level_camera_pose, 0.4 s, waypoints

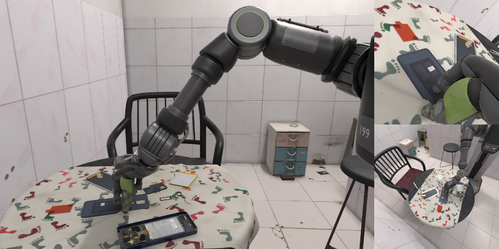R -167 362 592, -14 98 -16, -62 4 78, 14, tips 16 29 113, 18 70 113, 6 50 71, -12 46 64, -26 44 58. Camera 383, 0 26 97, 100 1 0
R458591398486598484438504578014t500500500i500500500m500500500r500500500l500500500

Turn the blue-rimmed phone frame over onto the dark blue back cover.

R458592398486598484438504578014i500501500m500500499l500501500
